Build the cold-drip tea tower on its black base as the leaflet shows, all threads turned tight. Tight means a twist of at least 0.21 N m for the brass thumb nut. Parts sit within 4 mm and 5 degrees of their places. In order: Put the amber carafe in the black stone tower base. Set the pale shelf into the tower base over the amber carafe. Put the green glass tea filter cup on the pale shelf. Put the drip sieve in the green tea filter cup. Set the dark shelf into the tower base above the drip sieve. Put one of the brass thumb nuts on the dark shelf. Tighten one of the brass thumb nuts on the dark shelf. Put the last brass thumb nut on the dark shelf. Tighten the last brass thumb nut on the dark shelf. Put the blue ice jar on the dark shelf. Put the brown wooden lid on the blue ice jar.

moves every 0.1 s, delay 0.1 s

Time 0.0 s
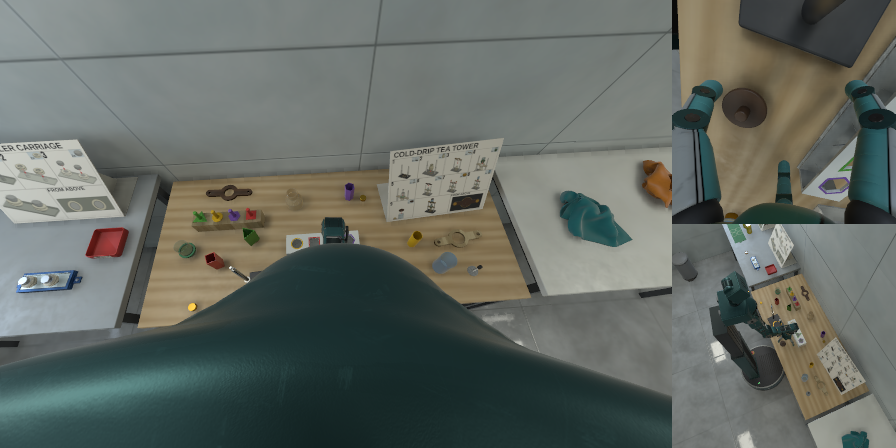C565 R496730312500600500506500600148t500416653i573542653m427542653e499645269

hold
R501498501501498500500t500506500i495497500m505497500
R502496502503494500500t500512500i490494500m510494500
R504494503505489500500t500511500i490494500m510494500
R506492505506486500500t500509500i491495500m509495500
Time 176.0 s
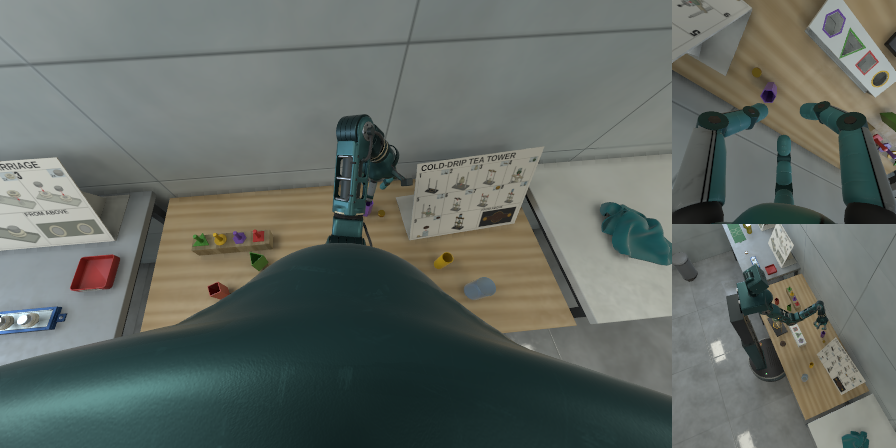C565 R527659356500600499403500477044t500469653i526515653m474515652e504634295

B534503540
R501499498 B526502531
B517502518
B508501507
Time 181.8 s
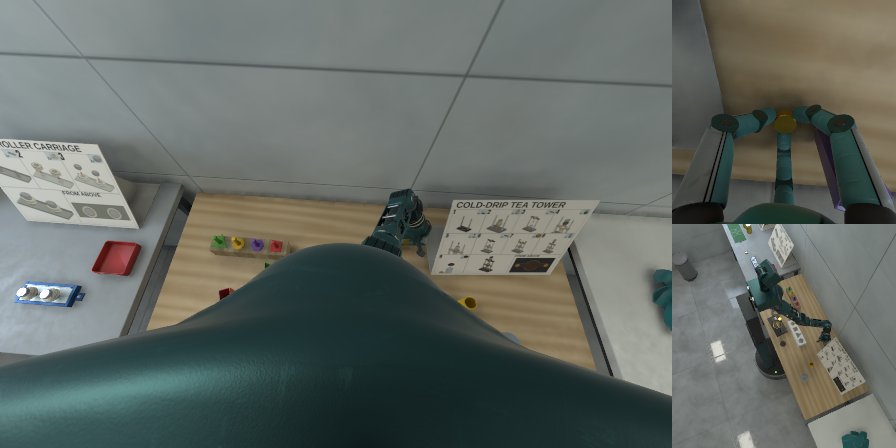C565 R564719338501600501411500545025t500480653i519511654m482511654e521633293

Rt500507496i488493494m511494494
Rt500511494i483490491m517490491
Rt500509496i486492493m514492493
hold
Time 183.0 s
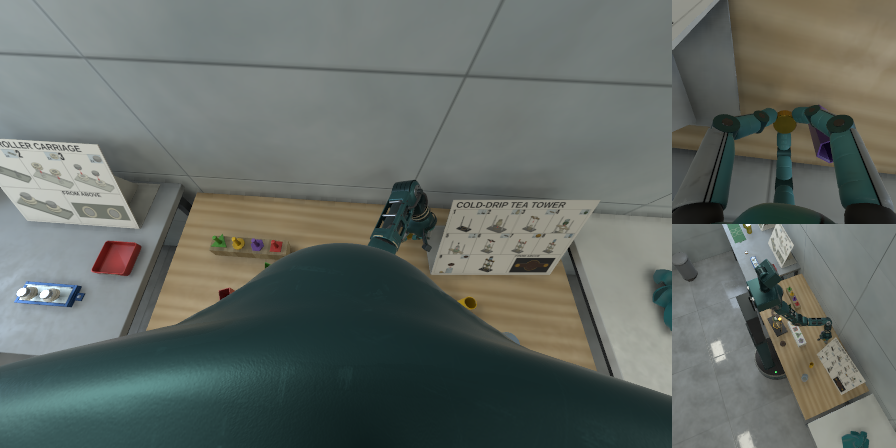C565 R564703339501600501408500539022t500482652i517510653m483510653e518637286

R485447507499483501500i482490490m518490490
R480450509500481501500t500512494
R478453510500481500500
R476457510499481500500
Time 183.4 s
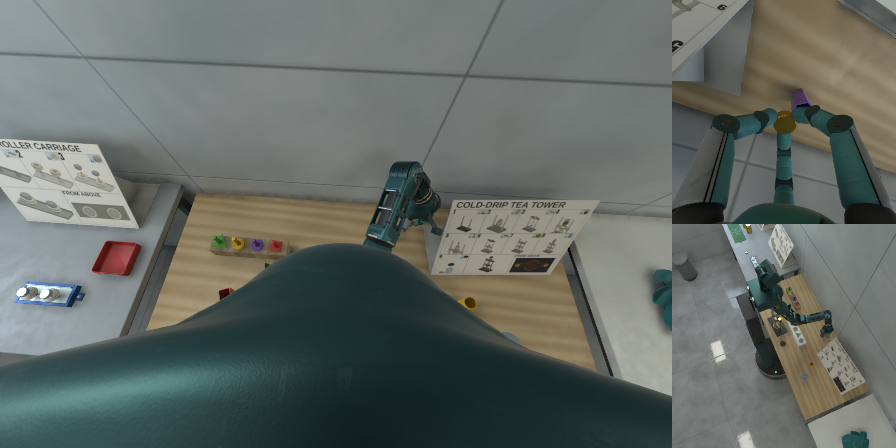C565 R558682341500600501401500516022t500482652i517510653m483510652e515639285

R475460512499481500500
R474463513500481500500
R473466514500481501500
R473467515500481501500
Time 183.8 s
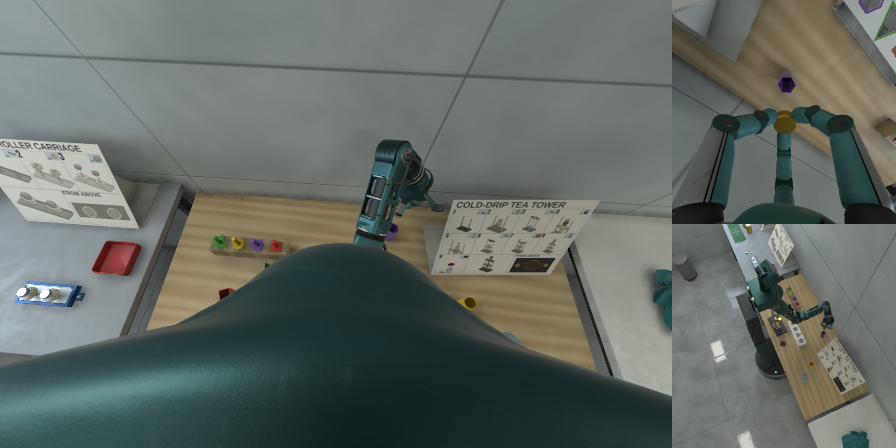C565 R547664346501600500401501489022t500482652i517510653m483510652e512638288

R473468515500481500500
R473470514500482500500
R474473514500483501500
R478477513500486501500
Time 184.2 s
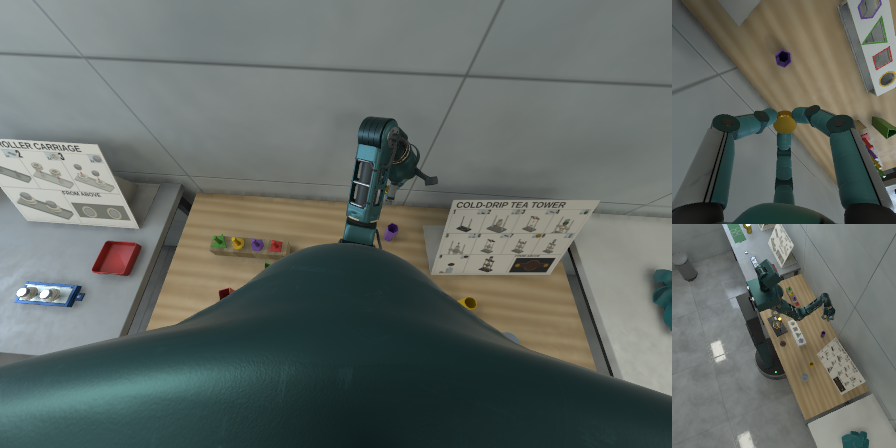C565 R536651352501600501408501462022t500482652i517510653m483510652e509635294

R483482511500489500500
R490490506500493500500
hold
hold
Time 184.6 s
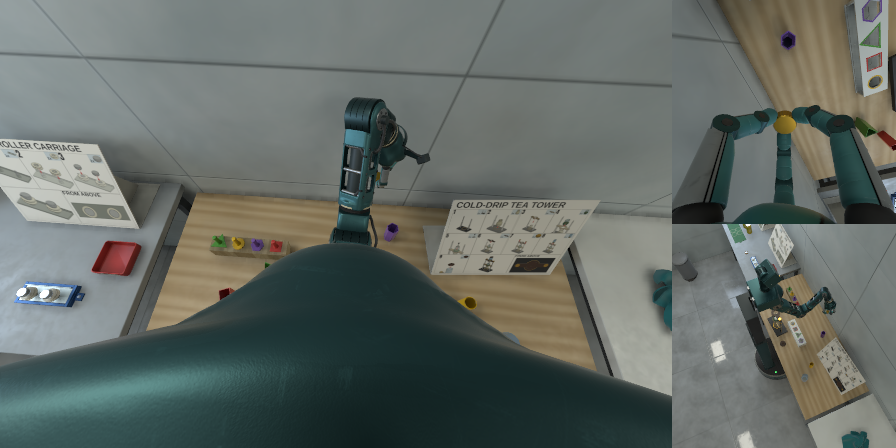C565 R529643356501600500415501447022t500482652i517510653m483510652e507631299

R501500500
hold
B498500505
Ri482490490m518491491 B496500514
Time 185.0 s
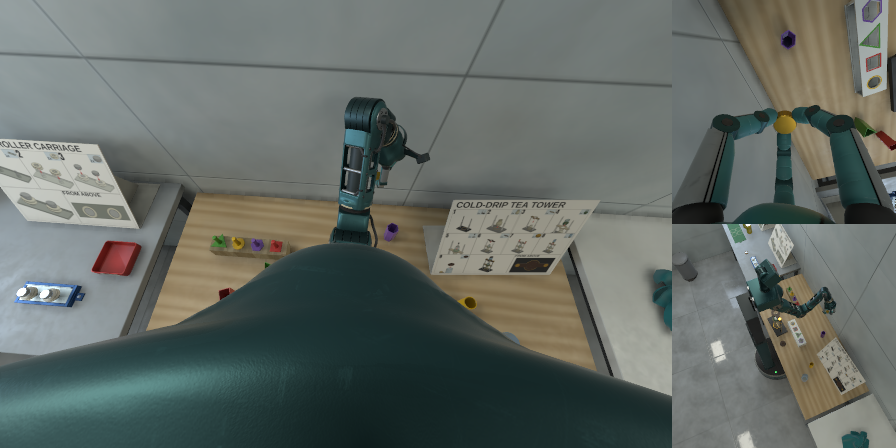C565 R528644357500600501416501446022t500482652i517510653m483510652e507631299

B493500526
R499499499 B490500537
R498499499 B487499547
B484499556
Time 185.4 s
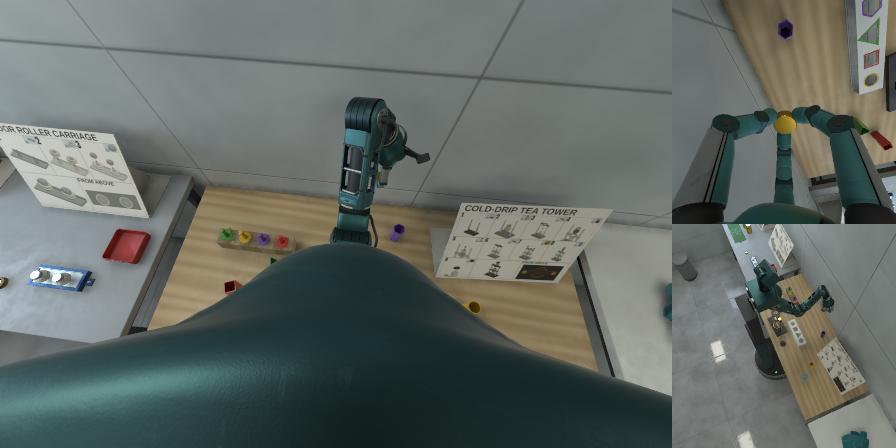C565 R528644356500600500415500447022t500482652i517510653m483510652e507631299

B482499563
B480499569
B479499575
B478498579
